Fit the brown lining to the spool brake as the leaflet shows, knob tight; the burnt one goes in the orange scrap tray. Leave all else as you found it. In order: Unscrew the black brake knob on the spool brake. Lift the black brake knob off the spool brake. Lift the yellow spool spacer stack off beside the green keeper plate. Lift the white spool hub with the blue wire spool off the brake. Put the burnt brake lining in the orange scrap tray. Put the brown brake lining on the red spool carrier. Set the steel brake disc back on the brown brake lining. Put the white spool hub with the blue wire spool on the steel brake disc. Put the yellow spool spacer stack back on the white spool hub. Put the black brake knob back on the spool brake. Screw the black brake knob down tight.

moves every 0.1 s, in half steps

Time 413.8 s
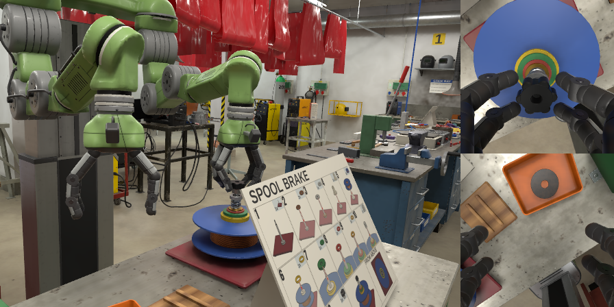C510 R458549396503600491404500473096t518444646i518556647m482556647r482444646e408507458 L510553460500600500410500457036t518525646i518473647m482475646r482526647e468498525

L500498503500396500500
L500500503500390500500t500501500
L500498503500388500500
L498498501499388498500
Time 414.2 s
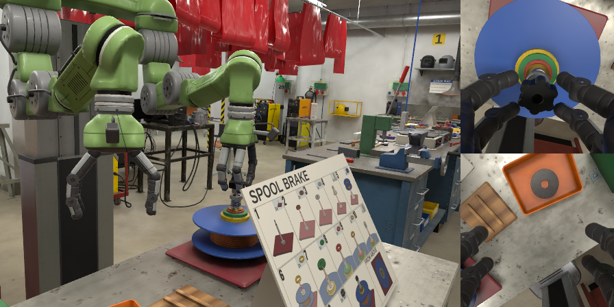C510 R458549396503600491404500473096t518444646i518556647m482556647r482444646e408507458 L510553460500600500470500405037t518526646i518474647m482474646r482526647e469502525

L500498503499388498500
L498498504500388500500
L498498504498388501500
L498498501500388500500
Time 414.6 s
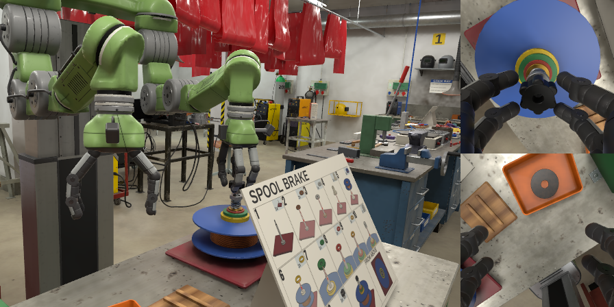C510 R458549396503600491404500473096t518444647i518556647m482556647r482444646e408507458 L510553460500600500551499414037t518526646i518474647m482474646r482526647e469508524

L500500503500388500500
L500498503500388500500
L500500503500388500500
L498498501500388500500
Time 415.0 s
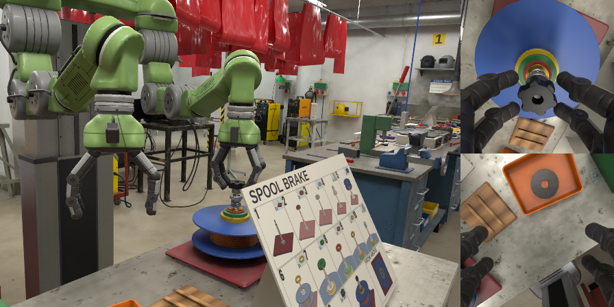C510 R458549396503600491404500473096t518444646i518556647m482556647r482444646e408507458 L510553460500600500598500480037t518526646i518474647m482474646r482526647e470512523

L498498504498388501500e504508495
L500498503498388501500e502500499
L500498503500388500500e502498499
L500498503500388500500e500498497
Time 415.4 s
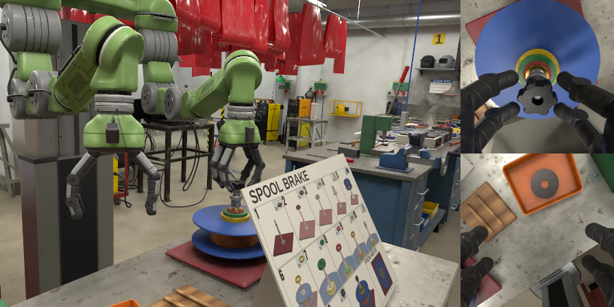C510 R458549396503600491404500473096t518444646i518556647m482556647r482444646e408507458 L510553460500600500580500559037t518526646i518474647m482474646r482526647e470513523

L500498503500388500500e502498499
L500498503500388500500e502500499
L498498501500388500500e502500499
L498498501497388500500e502500499
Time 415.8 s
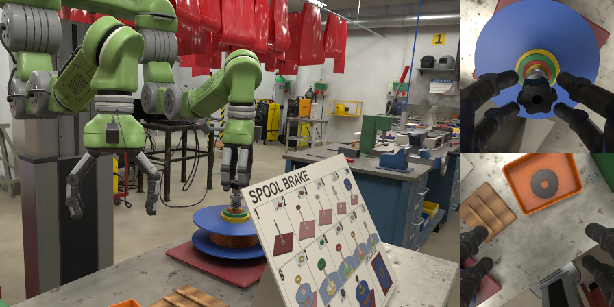C510 R458549396503600491404500473096t518444646i518556647m482556647r482444646e408507458 L510553460500600500520500598037t518526646i518474647m482474646r482526647e470513522

L498498504497388500500e500500500
L499498506500388500500
L500498503500388500500e505504494
L500498503500388500500
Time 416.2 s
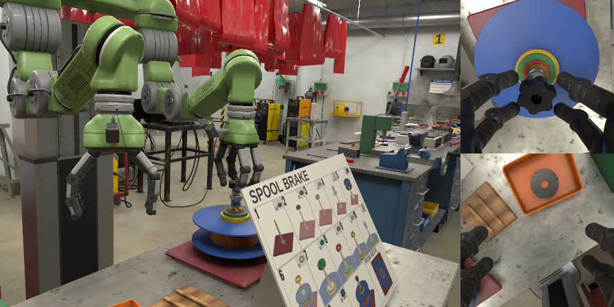C510 R458549396503600491404500473096t518444646i518556647m482556647r482444646e408507458 L510553460500600500433500574037t518526646i518474647m482474646r482526647e470514522

L500498503498390501500t500498500i500503500m500502500r500497500
L500500503499394498500t500493500i500508500m500507500r500492500
L500498503499408498500t500489500i500511500m500511500r500489500e504512495
L498498504500444500500t500499500i500502499m500501500r500498499
